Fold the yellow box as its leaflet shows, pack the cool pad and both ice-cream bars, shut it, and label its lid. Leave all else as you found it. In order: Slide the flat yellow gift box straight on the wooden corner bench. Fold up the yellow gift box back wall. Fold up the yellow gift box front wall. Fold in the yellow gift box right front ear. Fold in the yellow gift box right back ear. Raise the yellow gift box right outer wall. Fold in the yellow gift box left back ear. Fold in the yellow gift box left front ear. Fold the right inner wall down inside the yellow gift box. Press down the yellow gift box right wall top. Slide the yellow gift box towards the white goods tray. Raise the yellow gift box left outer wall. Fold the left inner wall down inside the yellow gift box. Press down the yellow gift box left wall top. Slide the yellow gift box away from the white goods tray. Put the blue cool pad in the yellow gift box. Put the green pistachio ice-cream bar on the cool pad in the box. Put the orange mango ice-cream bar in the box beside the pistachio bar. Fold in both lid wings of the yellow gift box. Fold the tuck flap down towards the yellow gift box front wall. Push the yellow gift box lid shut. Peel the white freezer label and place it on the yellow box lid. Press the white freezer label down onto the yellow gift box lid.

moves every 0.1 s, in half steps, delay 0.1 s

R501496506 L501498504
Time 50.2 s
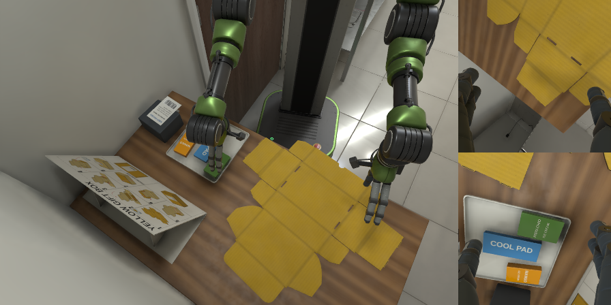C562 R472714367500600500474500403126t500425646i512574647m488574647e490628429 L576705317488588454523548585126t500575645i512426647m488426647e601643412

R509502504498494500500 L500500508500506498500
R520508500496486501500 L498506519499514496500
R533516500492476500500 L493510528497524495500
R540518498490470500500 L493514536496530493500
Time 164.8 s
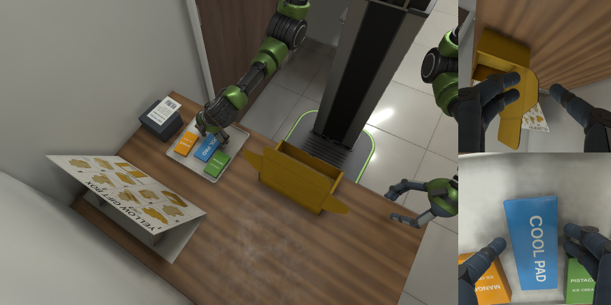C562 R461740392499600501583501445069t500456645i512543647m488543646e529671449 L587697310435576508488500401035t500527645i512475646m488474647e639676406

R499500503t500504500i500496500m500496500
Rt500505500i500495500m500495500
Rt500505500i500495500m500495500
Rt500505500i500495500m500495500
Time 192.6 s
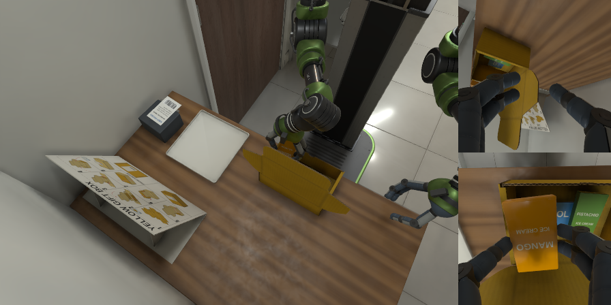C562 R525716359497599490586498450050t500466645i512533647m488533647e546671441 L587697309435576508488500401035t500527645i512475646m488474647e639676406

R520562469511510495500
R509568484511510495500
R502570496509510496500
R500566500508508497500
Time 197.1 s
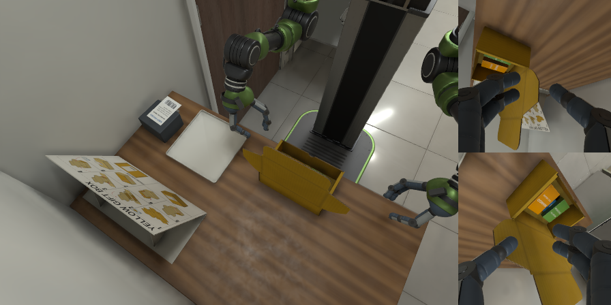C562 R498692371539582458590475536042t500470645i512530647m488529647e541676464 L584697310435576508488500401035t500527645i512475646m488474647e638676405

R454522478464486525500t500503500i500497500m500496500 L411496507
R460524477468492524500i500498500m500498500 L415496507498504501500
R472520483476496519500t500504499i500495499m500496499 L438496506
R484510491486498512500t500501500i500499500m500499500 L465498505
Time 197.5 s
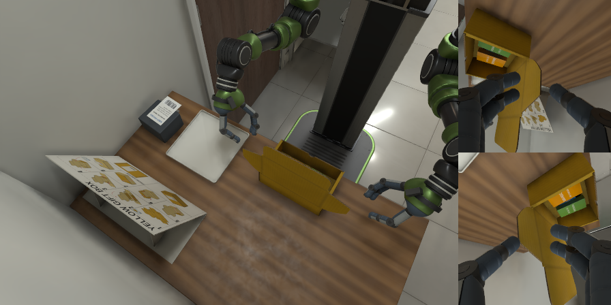C562 R490695367533577445589495546036t500473645i512527646m488526646e543676468 L570696310435576509486500401035t500527645i512475646m488474647e636676402

Rt500499500 L488498503
Rt500498501m500501501
hold
hold
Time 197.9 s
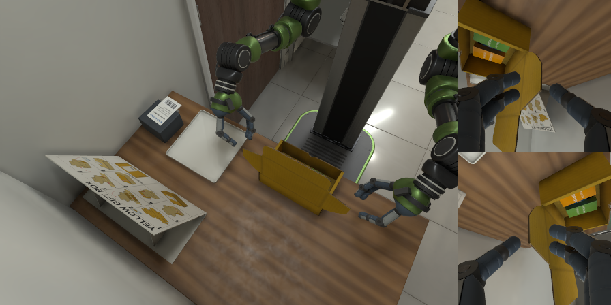C562 R488696366530576442588501547035t500473645i512526646m488525647e544676468 L568696311435575509486500401035t500527645i512475646m488474647e636676402

R504510492 L492508503
R509520484t500503500i500497500m500497500 L482520502t500497500i500503500m500503500
R514532474t500506498i500496499m500495498 L472532505502500499500t500494498i500505499m500505499
R516538467501500497500t500503500i500498500m500496500 L465540505t500497500i500503500m500503500
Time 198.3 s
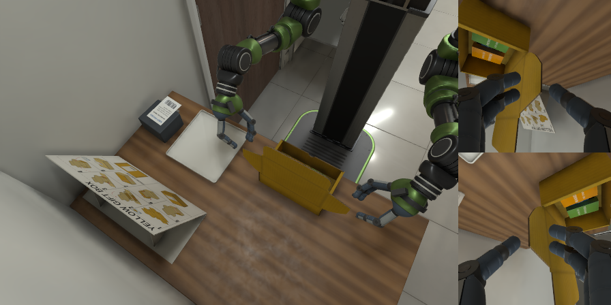C562 R489699364530576442588500547030t500476645i512524646m488523646e543676468 L565699311435575509486500401030t500524645i512477646m488477646e636676401

R517542464t500504499i500497500m500496499 L462540504t500495499i500504499m500504499
R515538468t500512497i500491498m500491498 L465540505t500488496i500510497m500510497
R511528478t500503501i500496501m500497501 L473528504t500499500i500501500m500501500
R508516487t500502500i500498500m500498500 L483516504t500492498i500507499m500507499
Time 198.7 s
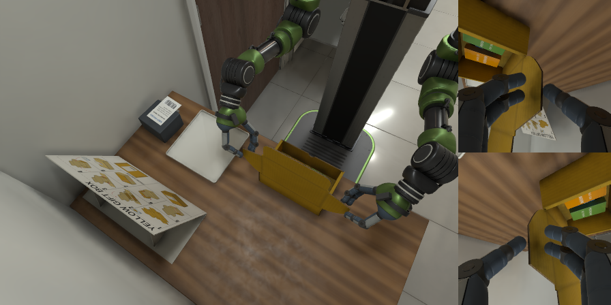C562 R492706358531576443588499547015t500484644i512518645m488516645e543676466 L559706311435576510485501401015t500516643i512484645m488483645e635676401

Rt500511496i500491497m500490497 Lt500484494i500513496m500514496
Rt500498501i500500501m500501501 L499502503t500478490i500518493m500518493
R501500502t500495502i500502501 Lt500509504i500494502m500494502
Rt500494503i500502502m500504502 Lt500510505i500491504m500496502
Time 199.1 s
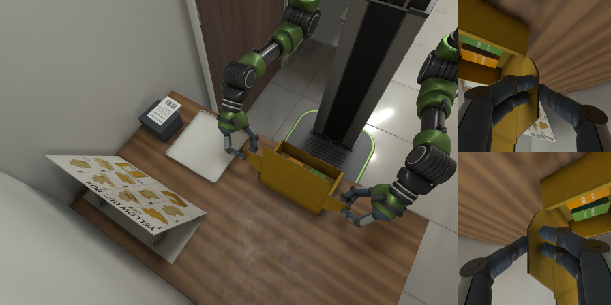C562 R492707357531576443588499547015t500484645i512516646m488516646e542676466 L558706312435576510486500401002t500509641i512492642m488487644e634675401

Rt500503499i500498499m500497499 Lt500505503i500495503m500499501
Rt500501500i500499500m500499500 Lt500495499i500503500m500505499
Rt500504498i500497499m500496498 Lt500489495i500508497m500509497
Rt500500501i500499501m500499500 Lt500500501i500499501m500499501
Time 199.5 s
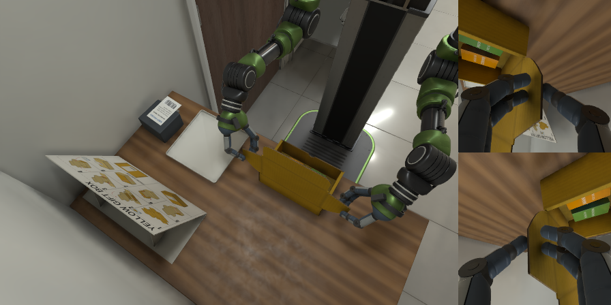C562 R492707357531576443588499547013t500485645i512515646m488515646e542676466 L558707311435576510486500401005t500511643i512489644m488488645e634676401

Rt500504499i500497499m500496499 Lt500498500i500501500m500502500
Rt500511496i500492497m500491497 Lt500495498i500503499m500506498
Rt500502500i500498500m500499500 Lm500505498
Rt500508497i500493498m500493497 Lt500493497i500504499m500506498
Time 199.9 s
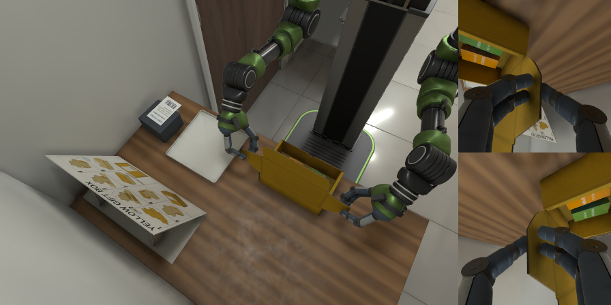C562 R492707357531576443588499547004t500489643i512510644m488512646e542676466 L558707311435576510486500401003t500510643i512492644m488488645e634676401

Rt500517491i500487495m500483493 Lt500485492i500510496m500514494
R502498503t500525484i500480490m500477489 L502498503502498499500t500477486i500516492m500521490
R508498509502506499500t500522486i500484492m500477488 L505496511502490499500m500521489
R517498518503514498500t500523486i500483491m500476488 L510496522502480499500t500477486i500517491m500522489
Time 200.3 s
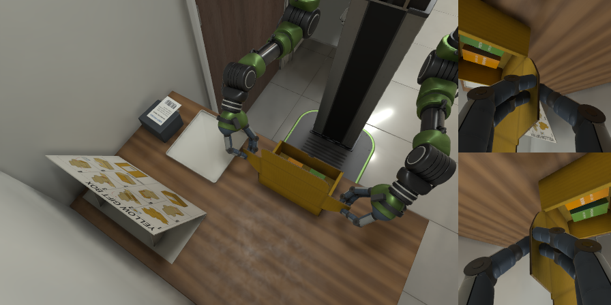C562 R493707357531576443589499546000t500493642i512505643m488511645e543676466 L558707312435576509487501401000t500507642i512494643m488489645e635676401

R527498525504522495500t500522487 L513496537503468498500t500478487m500522489
R536498529504528492500 L514498546504458499500
R542498527503532491500 L509498552504454499500
R545498520503534491500 L504498553503454501500
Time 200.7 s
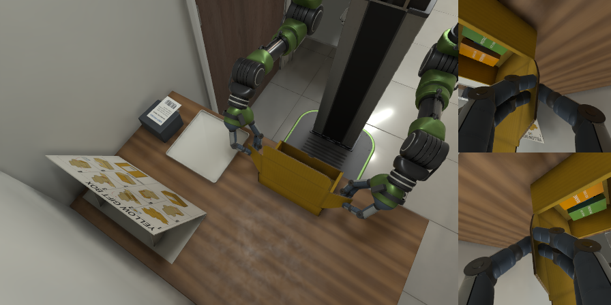C562 R497707361526576441594494533000t500493642i512505643m488509645e547676472 L560707318435576498507504400000t500507642i512495643m488491644e639676410

R549498512500532490500 L494498552503454501500
R549498505500532490500i500482490m500480489 L488498549503454501500
R552498498500532490500 L480498550503454501500i500518490m500518491
R552498491499532491500t500521488i500480489m500482490 L474498547501454502500
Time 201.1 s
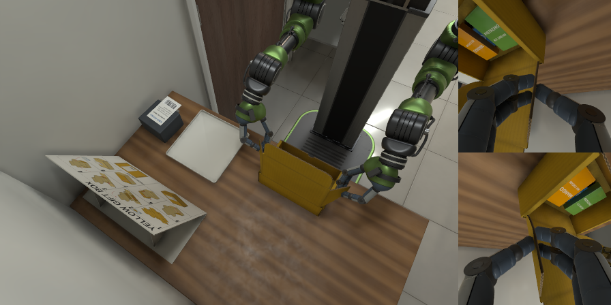C562 R505707363518576437598489515000t500493641i512508644m488506644e550676477 L559707326438577483533505406000t500507641i512493644m488493644e644676416

R552498484497530492500i500478488m500483491 L467498544499456503500t500479488i500521489m500516492
R551500480495526496500 L463500542496462505500
R544506487488520503500i500475486m500485492 L471506539488472511500i500523486m500514492
R539514497479512512500 L485514535478482515500i500526485m500512493
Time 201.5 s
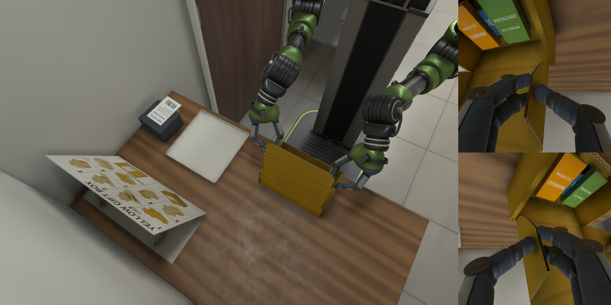C562 R512707361509574433599487499000t500493641i512510646m488505644e550676479 L555707331442575467554505416000t500507641i512489646m488496643e646676416

R533522509472504519500t500520489i500473484 L498522533470492520500
R528524517465500524500 L507524532465498524500i500528483m500510494
R523526520464496525500 L510526529466504525500
R520528518464494525500 L510528525465506524500
